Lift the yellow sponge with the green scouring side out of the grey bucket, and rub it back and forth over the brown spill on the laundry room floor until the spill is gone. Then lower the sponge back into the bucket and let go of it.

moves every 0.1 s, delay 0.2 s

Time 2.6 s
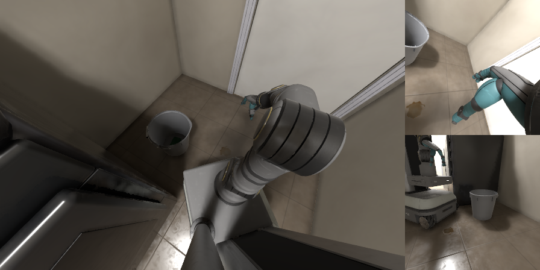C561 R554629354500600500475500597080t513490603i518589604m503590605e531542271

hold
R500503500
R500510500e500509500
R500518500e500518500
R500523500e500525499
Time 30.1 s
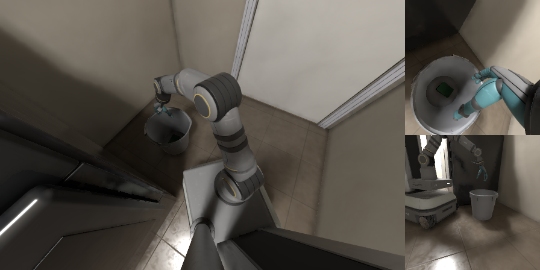C561 R447646363527596491414528542077t512494605i518585605m503584605e504558306

hold
hold
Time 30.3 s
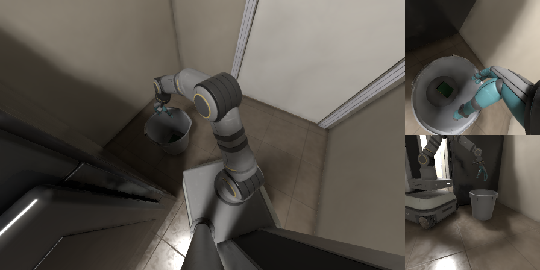C561 R447646363527596491414528542077t512494605i518585605m503584605e504558306

hold
hold
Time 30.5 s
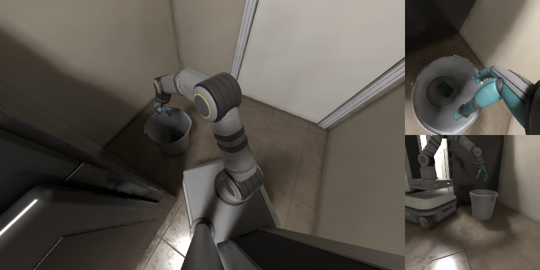C561 R447646363527596491414528542077t512494605i518585605m503584605e504558306

hold
hold
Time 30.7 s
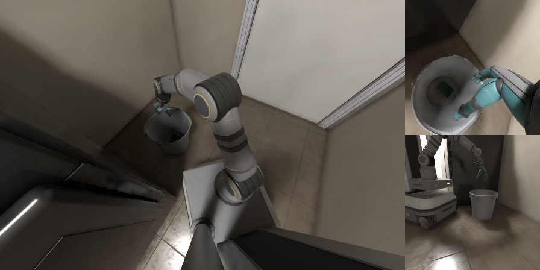C561 R447646363527596491414528542077t512494605i518585605m503584605e504558306

hold
hold
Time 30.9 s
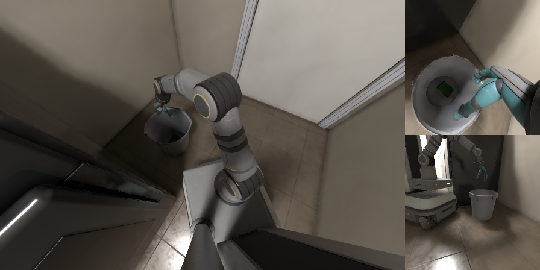C561 R447646363527596491414528542077t512494605i518585605m503584605e504558306

hold
hold
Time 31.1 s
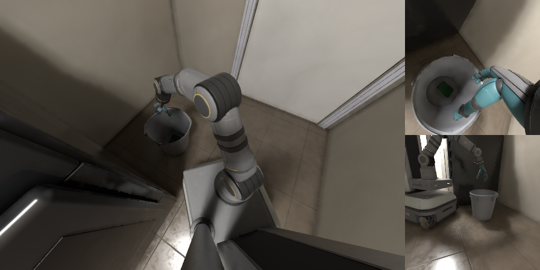C561 R447646363527596491414528542077t512494605i518585605m503584605e504558306

hold
hold
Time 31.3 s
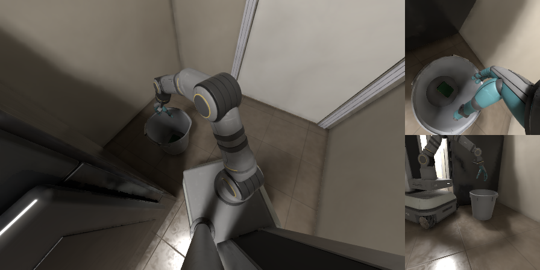C561 R447646363527596491414528542077t512494605i518585605m503584605e504558306

hold
hold
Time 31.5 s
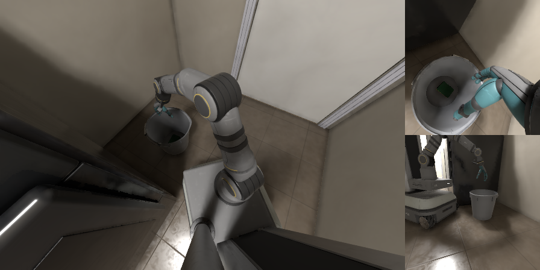C561 R447646363527596491414528542077t512494605i518585605m503584605e504558306

done
